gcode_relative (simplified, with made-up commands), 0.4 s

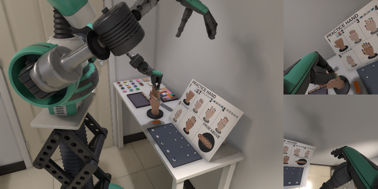R 491 14 630, 0 0 -100, 100 0 0, 96, tips 15 -12 123, 21 106 124, 4 106 125, -13 107 122, -28 104 102. L 377 334 252, 12 6 -99, -83 -54 -13, 0, tips 15 -40 125, 17 -52 126, 7 -45 63, -10 -42 56, -22 -41 51. Base. Camera 336 -772 792, -4 88 -47, 100 5 1

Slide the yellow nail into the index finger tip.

T2 G91 G1 X-20.1 Y86.9 Z3.7 A1.2 B-2.0 C2.4 S0.0
